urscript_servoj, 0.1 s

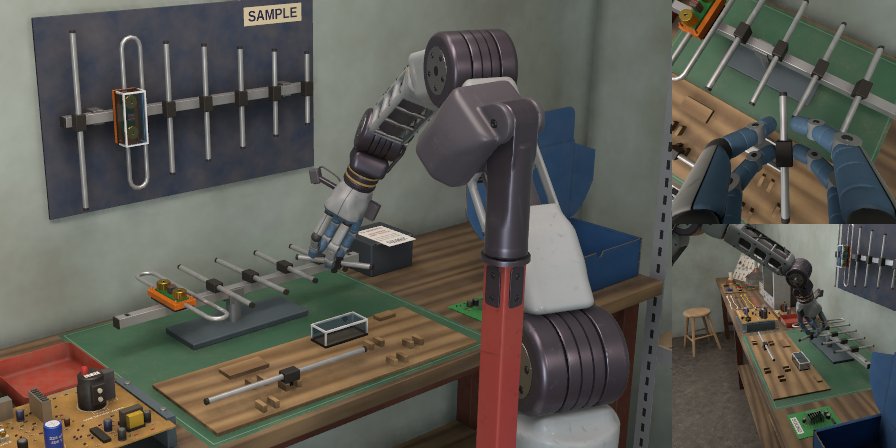R joints 20 37 86 27 45 24, 985 -164 155, 35 21 -91, 49 -87 -1, 14, tips 18 -15 146, 18 15 146, -18 16 146, -18 -16 146. Torso joints 318. Base. Camera -452 968 806, 74 -60 -31, -63 -78 0
servoj([0.3523, 0.6458, 1.4935, 0.4630, 0.7812, 0.4172])
rq_move(226)
set_thumb([0.018, -0.015, 0.146])
set_index([0.018, 0.015, 0.146])
set_middle([-0.018, 0.016, 0.146])
set_ring([-0.018, -0.016, 0.146])
set_torso([0.318])
set_base([0.000, 0.000, 0.0000])

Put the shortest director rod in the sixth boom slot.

servoj([0.3850, 0.7196, 1.3455, 0.3959, 0.7893, 0.6230])
rq_move(225)
set_thumb([0.018, -0.015, 0.147])
set_middle([-0.018, 0.009, 0.144])
set_ring([-0.018, -0.008, 0.144])
set_base([0.000, 0.000, 0.0004])
